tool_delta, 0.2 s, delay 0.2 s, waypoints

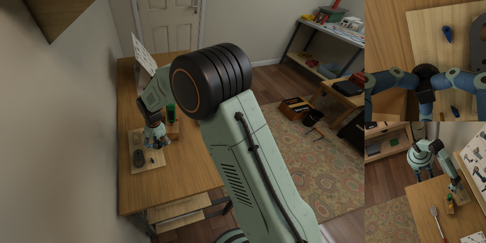R -116 634 428, 0 100 0, -93 0 36, 18, tips 0 -17 132, 14 8 132, -15 10 133. Base. Head -16 48. Camera 702, 0 74 67, 100 0 0

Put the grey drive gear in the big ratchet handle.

R512455484501500502486t500506496i492496495m509493493 B500500500 E500498
